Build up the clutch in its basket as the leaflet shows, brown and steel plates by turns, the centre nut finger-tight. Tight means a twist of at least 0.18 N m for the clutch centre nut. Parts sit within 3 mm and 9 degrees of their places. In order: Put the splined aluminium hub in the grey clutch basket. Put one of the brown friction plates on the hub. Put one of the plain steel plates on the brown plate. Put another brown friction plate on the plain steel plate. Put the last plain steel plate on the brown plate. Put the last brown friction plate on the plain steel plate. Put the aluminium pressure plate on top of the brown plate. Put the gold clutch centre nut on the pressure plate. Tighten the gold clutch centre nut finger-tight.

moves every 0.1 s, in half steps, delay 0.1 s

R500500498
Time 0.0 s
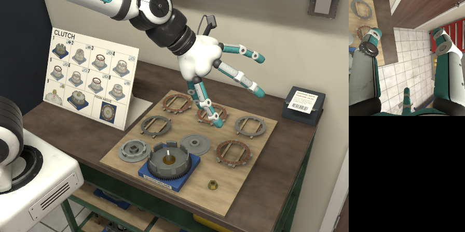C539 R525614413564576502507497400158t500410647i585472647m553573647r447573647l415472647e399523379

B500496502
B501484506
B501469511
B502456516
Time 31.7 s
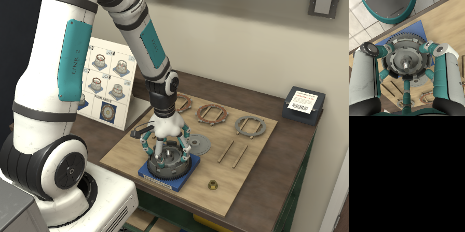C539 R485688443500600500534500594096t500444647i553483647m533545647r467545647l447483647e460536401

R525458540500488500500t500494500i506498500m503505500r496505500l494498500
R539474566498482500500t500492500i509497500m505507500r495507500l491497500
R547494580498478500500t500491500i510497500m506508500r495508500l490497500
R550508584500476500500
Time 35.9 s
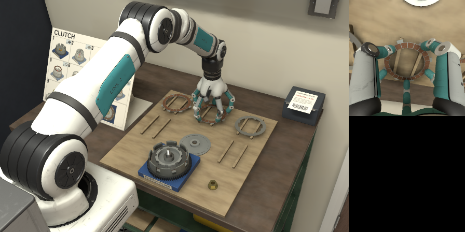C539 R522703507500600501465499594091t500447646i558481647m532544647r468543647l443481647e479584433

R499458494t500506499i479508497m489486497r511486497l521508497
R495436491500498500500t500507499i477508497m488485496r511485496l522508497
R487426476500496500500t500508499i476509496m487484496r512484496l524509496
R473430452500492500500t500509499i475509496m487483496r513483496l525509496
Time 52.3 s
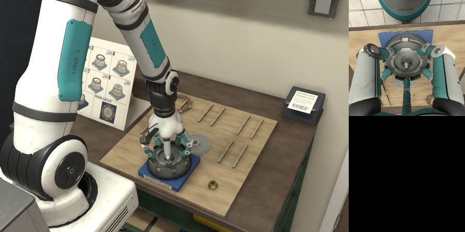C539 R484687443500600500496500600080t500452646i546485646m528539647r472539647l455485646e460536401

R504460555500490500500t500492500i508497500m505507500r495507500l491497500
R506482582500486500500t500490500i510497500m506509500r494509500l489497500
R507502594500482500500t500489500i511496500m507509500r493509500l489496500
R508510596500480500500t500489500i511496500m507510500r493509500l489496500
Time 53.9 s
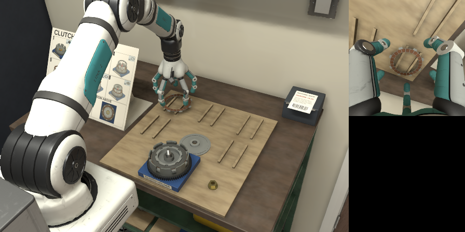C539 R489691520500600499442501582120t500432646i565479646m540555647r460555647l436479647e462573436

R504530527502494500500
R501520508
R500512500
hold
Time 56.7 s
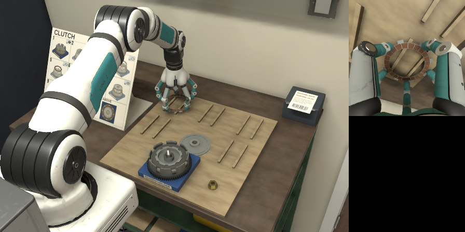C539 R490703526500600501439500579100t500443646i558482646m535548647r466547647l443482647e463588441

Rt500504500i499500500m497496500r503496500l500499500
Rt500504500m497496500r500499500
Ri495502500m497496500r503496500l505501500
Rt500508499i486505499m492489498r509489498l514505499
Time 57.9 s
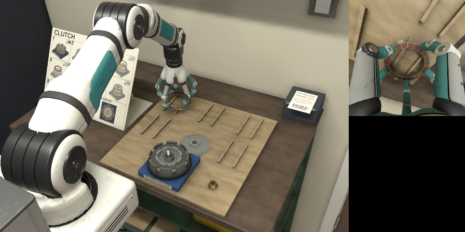C539 R490699526500600501439499579091t500448646i557481647m532544647r468544647l443481647e463586441

R498430457
R496438433
R495458412
R496478402
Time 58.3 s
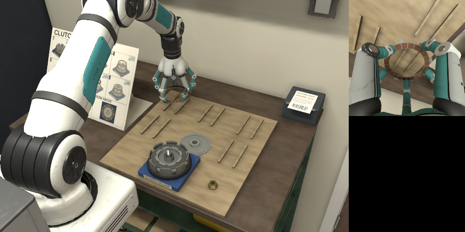C539 R489685515500600501439499579091t500448646i557481647m532544647r468544647l443481647e462570434

R495488398
R494490400
R495492398498502500500
R495492398
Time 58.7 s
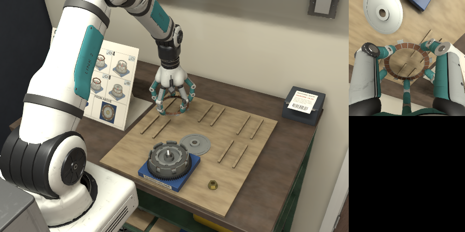C539 R488683494500600501439499579091t500448646i557481647m532544647r468544647l443481647e461554423

R493490398
R493490398
R495490398
R495492398
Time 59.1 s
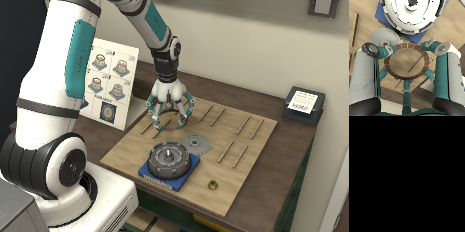C539 R486681472500600501439499579091t500448646i557481647m532544647r468544647l443481647e459543411

R495492398
R494494402
R495506410
R495520424
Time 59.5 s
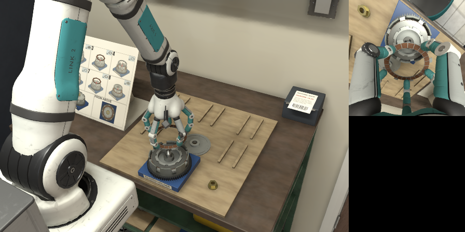C539 R485681450500600501439499579091t500448646i557481647m532544647r468544647l443481647e457535400

R498532455
R501536480
R499524494
hold
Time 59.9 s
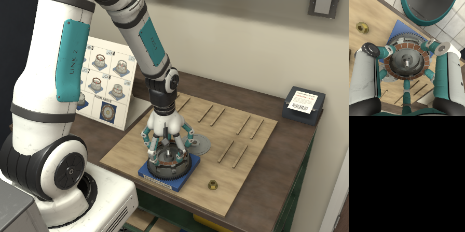C539 R485688442500600500439500579091t500448646i557481647m532544647r468543647l443481647e460535399

R500498498
hold
hold
R500502498500498500500
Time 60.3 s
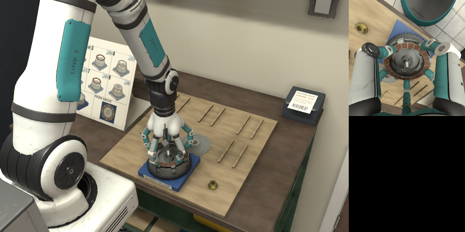C539 R485688442500600500439500579091t500448646i557481647m532544647r468543647l443481647e460536400

R500504498
R500504498
R501504496
hold
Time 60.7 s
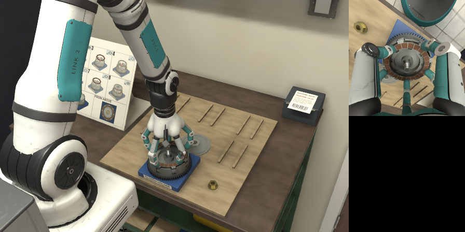C539 R485689442500600500439500579091t500448646i557481647m532544647r468543647l443481647e460536401

R498500498
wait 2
Rt500514497i476508496l524508496
Rt500509499i482506498m490487497r510487497l518506498
Rt500498500i494502500m499498500r502498500l507503500
Rt500490500i502500500m505506500r496507500l498500500
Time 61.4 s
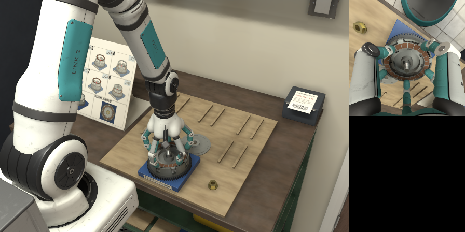C539 R484689442500600500439500579091t500448646i557481647m532544647r468543647l443481647e460536401

Rt500489500i503499500m506508500r495508500l497500500
Rt500491500i504499500r495508500
Rt500497500i502499500m505507500
Ri501500500m505507500r495506500
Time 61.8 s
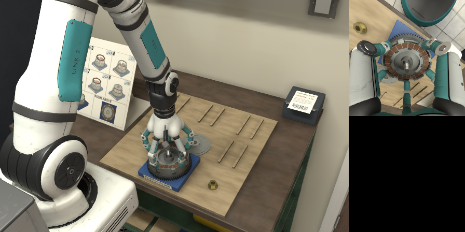C539 R484689442500600500439500579105t500437647i560480647m534547647r465549647l440481647e460536401

R500500498r498502500
Rm500500499r500500499
Rm499499500r501499500
hold
Rm499499500
R500496498
R502476498500498500500
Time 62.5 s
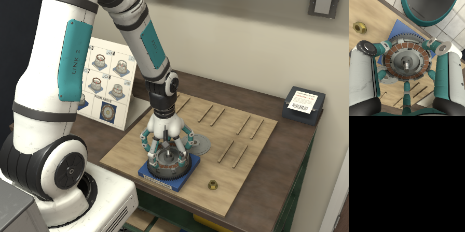C539 R484689442500600500439500579111t500437647i560480647m538551647r463551647l440481647e461536401

R505456505500492500500t500501500i499500500m499499500r501499500l501500500
R524456528500482500500m499499500
R543470553500472500500t500505500i492503500m495493500r505494500l508502500
R553488564500466500500t500501500i499500500m499499500r500499500l501500500
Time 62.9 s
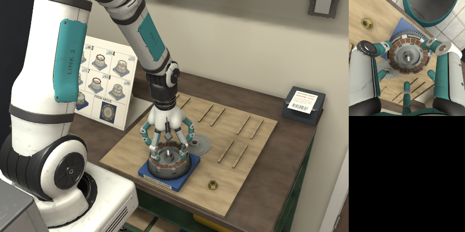C539 R487682445500600500433500574109t500438647i560480647m537551647r463551647l440481647e459534397

R553504566500464500500t500502500i497501500m498497500r502497500l503501500
R551516564500464500500i501500500m501501500r499501500l499500500
R548526560500462500500
R541546548502464500500m501501500
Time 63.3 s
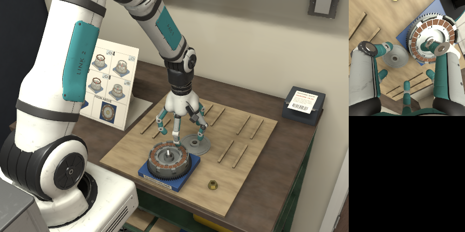C539 R498683460500600500416500554102t500440647i556482647m534547647r465548647l444482647e465541405

R531564537502466498500
R519562521502474498500
R507548507502482500500
R502528500
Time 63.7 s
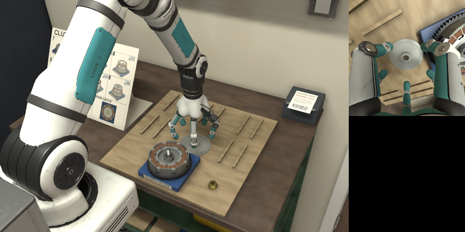C539 R505695469500600500405500532103t500440647i556482647m535548647r465549647l444482647e472552415

R500514498
R500504498500500498500
hold
hold
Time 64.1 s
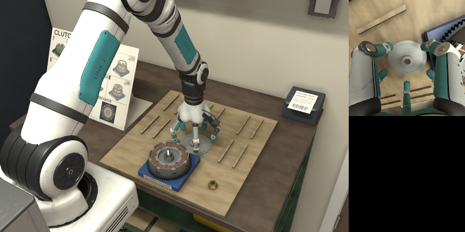C539 R505699469500600500404500528103t500440647i556482647m535548647r465549647l444482647e473555417

hold
hold
R499510496
R499522494502500502500
R499524494
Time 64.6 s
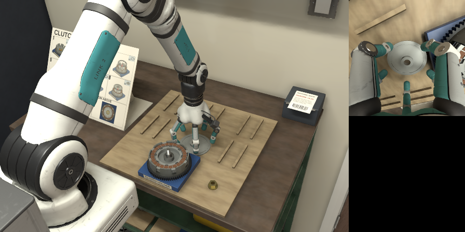C539 R505701469500600500404500528103t500440647i556482647m535548647r465549647l444482647e473555418

R501518496
R501514496
R499510496i503500500
Ri505500500
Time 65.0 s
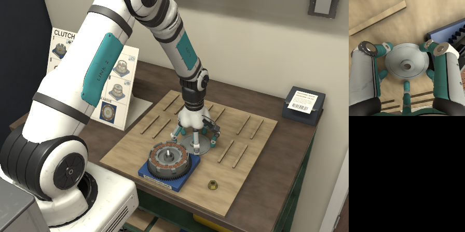C539 R505705469499600500404499528103t500440647i553481647m535548647r465549647l444482647e475558419

hold
Ri507501500
Rt500503500i498503500m498497500r502498500l503501500
Rt500507500i496503500m496494500r504495500l507502500
Rt500506500m494492500r506492500l510503500
Rt500505500i496503500m497496500r503496500l505501500
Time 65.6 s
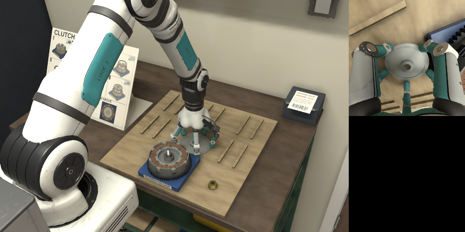C539 R505705469499600500404499528098t500443647i551481646m533546647r466547647l446483647e475558420

Rt500505500i496503500m497496500r503496500l505502500
Rt500503499i496503499r503496499l505502499
Rt500508498i487506497m491489497r508488497l514505497
Rt500513497i479509495m486482495r514481495l522507495
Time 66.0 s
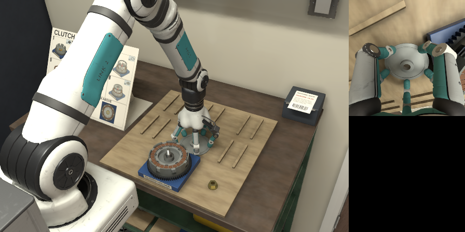C539 R505705469499600500404499528088t500450646i549482646m531542647r469543647l449483647e475558420

Rt500514497i477509494m485480494r515480494l524508494
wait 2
R501488496
R501470496
R500442498502496498500
R497420493500494500500
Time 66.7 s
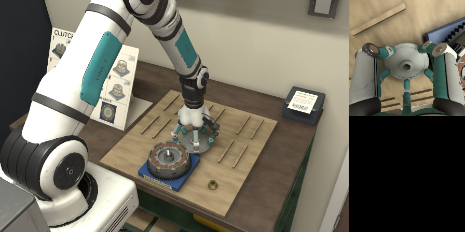C539 R505701468499600500404499528088t500450646i549482646m531542647r469543647l449483647e474556418

R485410478500490500500
R470416459500488500500
R452440439500486500500
R441466423500486500500
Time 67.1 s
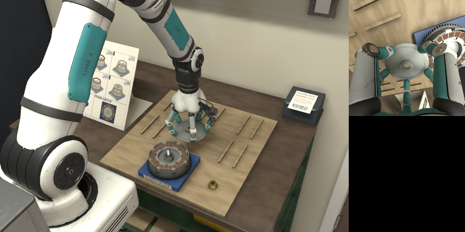C539 R502685464500600501402500521088t500450646i549482646m531542647r469543647l449483647e467544408

R437482418498488500500
R442490425498490500500
R454502441500494502500
R470510457500496502500
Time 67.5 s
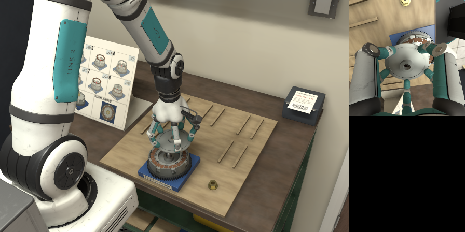C539 R487680446501600501401500511088t500450646i549482646m531542647r469543647l449483647e459534397

R485506478
R495500491
hold
hold
hold
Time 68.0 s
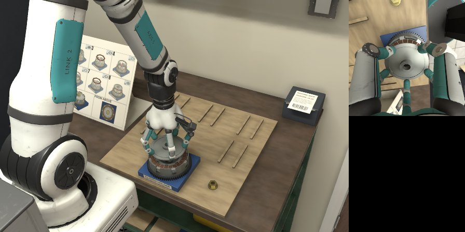C539 R484681442500600500401500510088t500450646i549482646m531542647r469543647l449483647e457532395

hold
R500500498
R500506498
R500514498
R500520498
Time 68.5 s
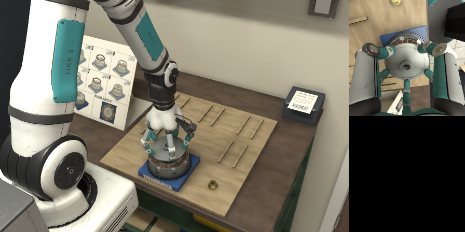C539 R484683442500600500401500510088t500450646i549482646m531542647r469543647l449483647e458533396

R501524496
R501524496
R500520498
R500516498
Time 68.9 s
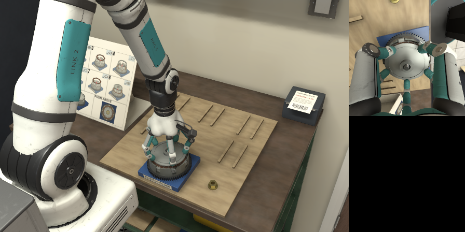C539 R484688442500600500401500510088t500450646i549482646m531542647r469543647l449483647e460536400

R501508496
hold
hold
hold
R500500498t500512497i479509495m487482495r513482495l522507495
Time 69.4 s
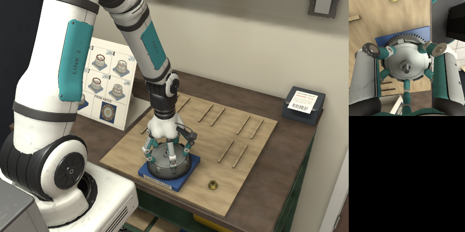C539 R484690442499600500401499510088t500450646i549482646m531542647r469543647l449483647e461537401

Rt500506499i489506498m492490498r508490498l512504498
Rt500498500i499502500m499499499r501499499l502501499
Rt500495501i503501500m501502500r499502500l498500500
Rt500494501i504501500m501503500
Rt500496500m501503500r498502500l497500500
Rt500497500r499502500l498500500
Rt500496500m502502500l499500500
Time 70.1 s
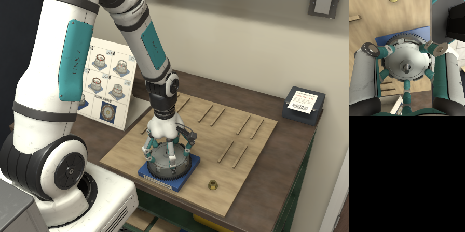C539 R484690442500600500401500510091t500447647i552483646m532543646r468544647l448483647e461537401

Rm502502500r499502500
Rm502503500
Rt500496500r498502500l499499500
Rt500495500
Rr498502500
R501488496l499500500
R503464496500504498500t500495501i501499501m502503501
R520454487500512498500t500504500i496501500m498497500r503497500l503501500
R547458470500524500500t500510500i493502500m495492500r505493500l507502500
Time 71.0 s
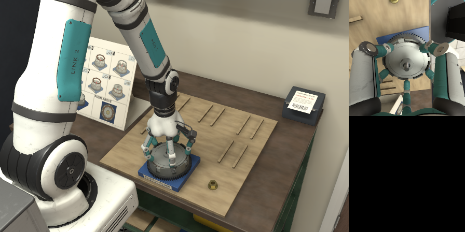C539 R485687442500600500401500511099t500442647i553483647m533546647r467546647l447483646e459535399

R571476460500532502500t500512500i490503500m493490500r507491500l510503500
R579494455500536500500t500511500i489503500m493490500r507490500l511504500
R578508453500538500500t500511500i489504500m493491500r507490500l511504500
R575514454500538500500t500511500i489504500m493491500r507490500l511504500
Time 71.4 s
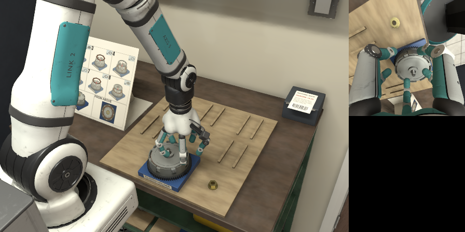C539 R498681435500600501405500533076t500454647i544486647m527537647r473537647l456486647e463533392

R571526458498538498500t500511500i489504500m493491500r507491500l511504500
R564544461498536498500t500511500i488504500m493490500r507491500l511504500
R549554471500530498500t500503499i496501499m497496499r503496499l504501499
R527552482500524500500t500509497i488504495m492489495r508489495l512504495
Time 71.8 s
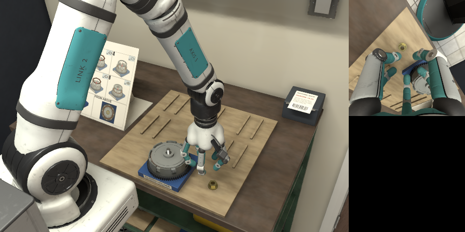C539 R513687426500600500419500558048t500468647i531490647m519526647r481526647l469490647e474537392

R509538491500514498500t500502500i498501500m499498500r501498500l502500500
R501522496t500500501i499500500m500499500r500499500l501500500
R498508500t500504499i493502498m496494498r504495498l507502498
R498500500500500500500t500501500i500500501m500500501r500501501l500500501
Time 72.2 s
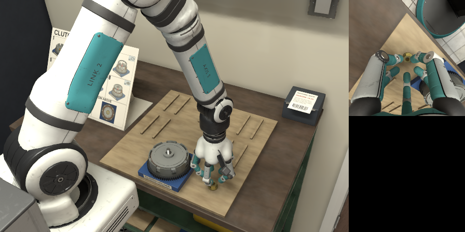C539 R517696424500600501426500567037t500473646i525492646m515521645r485521645l475492645e481543395

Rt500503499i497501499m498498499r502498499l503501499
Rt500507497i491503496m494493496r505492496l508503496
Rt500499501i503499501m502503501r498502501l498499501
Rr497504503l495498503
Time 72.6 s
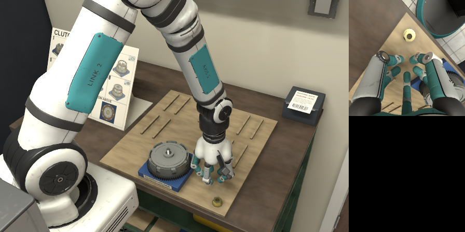C539 R517697424500600500426500567031t500475645i522493645m513518645r487519645l478493645e481543395

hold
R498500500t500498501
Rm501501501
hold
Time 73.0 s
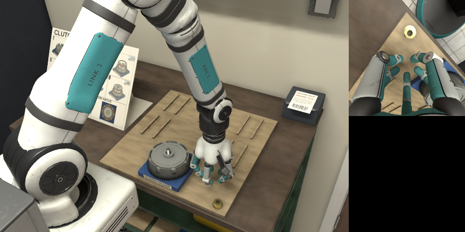C539 R517697424500600500426500567036t500474646i525492646m515521646r485521647l475492646e481543395

hold
R501502480500512500500
R503506464500524500500
R504506460500528500500
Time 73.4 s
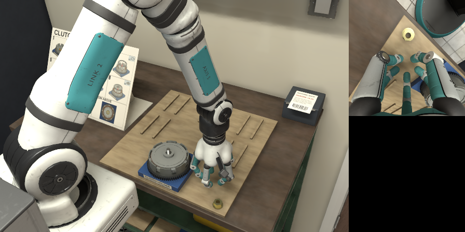C539 R517697422500600500428500570037t500474647i525492646m516522647r485521647l475492647e481543394

R503506462500530500500
R503506464500530500500
R503506466500530500500
R503506464498532500500
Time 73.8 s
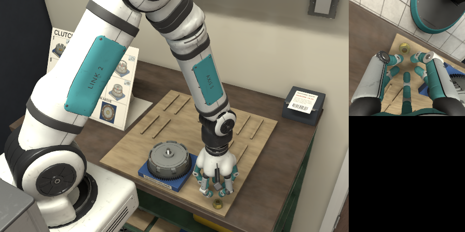C539 R518699414500600501448500585037t500474647i525492646m516522647r485521647l475492647e484543391

R503506464498530500500
R502512470500526500500
R501520478500522500500
R500520488500514500500
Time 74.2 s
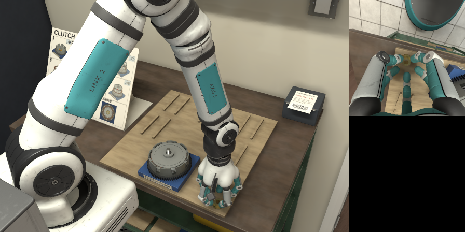C539 R519702407500600500467500594037t500474647i525492646m516522647r485521647l475492647e486544389

R499516496
R498512498
R500506500
hold
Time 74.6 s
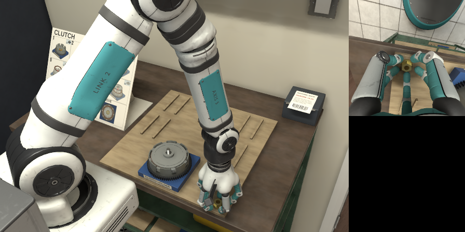C539 R519705406500600500471500596037t500474647i525492646m516522647r485521647l475492647e489546389

R498500498
hold
Rt500503500i498501501m498497500r502497500l503501500
Rt500505500i496501501m497496500r503496500l505502500
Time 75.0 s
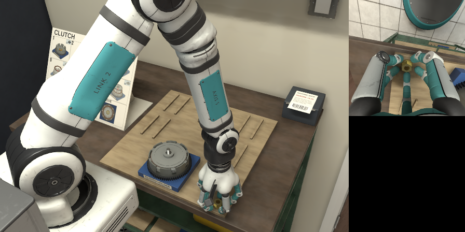C539 R519705406500600500471500596037t500474647i525492646m516522647r485521647l475492647e489547390

Rt500505500m497496500
Rt500505500i494502500m497496500r504495500l505502500
Rt500505500i494502500m497496500r503495500l505502500
Rt500505500i494502499m497496500r503495500l505502500
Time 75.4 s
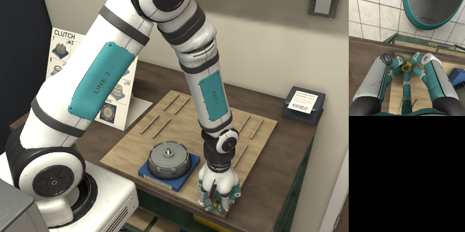C539 R519705406500600500471500596027t500479647i522493647m513518647r488517647l480493647e489547389

Rt500505500i492502499m497495500r500499499l506502500
Rt500500499i492502499m496495500r500500499l500500499
Rt500503498i497501498m498498498r502496498l503501498
Rt500508496i491503495m494492494r507490495l510503495
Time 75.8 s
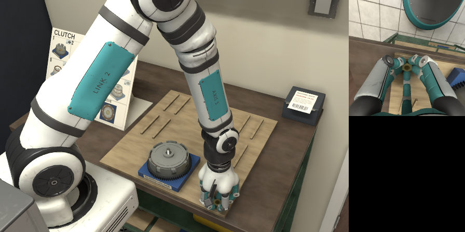C539 R519705406500600500471500596021t500482647i517494648m511515648r488516647l482494647e489546389

Rt500512494i486505491m490487490r511485491l517506491
Rt500514492i482506489m488484488r513483488l520507488
Rt500514493
hold
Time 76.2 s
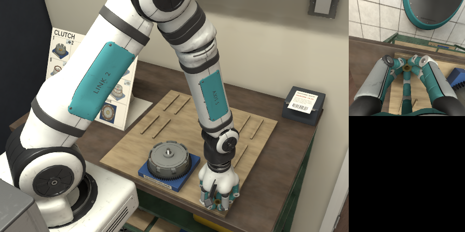C539 R519705406500600500471500596018t500484646i516495646m511514647r490515647l484495647e489547389

Rt500513493m487485489r512483489l518506489
Ri483506490
hold
R500492500
R500478500
R498460498500494500500
